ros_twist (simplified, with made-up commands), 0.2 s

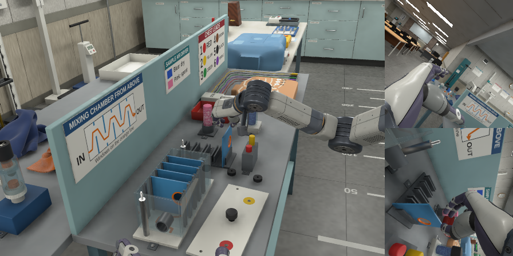R 519 -553 147, -10 -63 -77, 96 -25 8, 20, tips 15 29 124, 24 64 125, 6 64 125, -10 40 66, -21 39 60. L 563 233 368, 35 -94 -3, -90 -32 -31, 96, tips 15 12 123, 21 -106 124, 4 -106 125, -13 -107 122, -28 -104 102. Base. Camera 501 525 674, 11 -89 -45, -99 -10 -4

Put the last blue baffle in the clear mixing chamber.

right_twist: {linear: {x: -0.001, y: -0.001, z: -0.131}, angular: {x: 0.00, y: 0.00, z: 0.00}}
right_gripper: {position: 0.011}
right_thumb: {thumb_x: 0.001, thumb_y: 0.027, thumb_z: -0.001}
right_index: {index_x: 0.000, index_y: -0.019, index_z: 0.000}
right_middle: {middle_x: 0.004, middle_y: -0.025, middle_z: 0.000}
right_ring: {ring_x: 0.000, ring_y: 0.000, ring_z: 0.000}
right_little: {little_x: 0.000, little_y: 0.000, little_z: 0.000}
left_twist: {linear: {x: 0.000, y: 0.000, z: 0.000}, angular: {x: 0.00, y: 0.00, z: 0.00}}
left_gripper: {position: 0.096}
left_thumb: {thumb_x: 0.000, thumb_y: 0.000, thumb_z: 0.000}
left_index: {index_x: 0.000, index_y: 0.000, index_z: 0.000}
left_middle: {middle_x: 0.000, middle_y: 0.000, middle_z: 0.000}
left_ring: {ring_x: 0.000, ring_y: 0.000, ring_z: 0.000}
left_little: {little_x: 0.000, little_y: 0.000, little_z: 0.000}
cmd_vel: {linear: {x: 0.000, y: 0.000}, angular: {z: 0.00}}
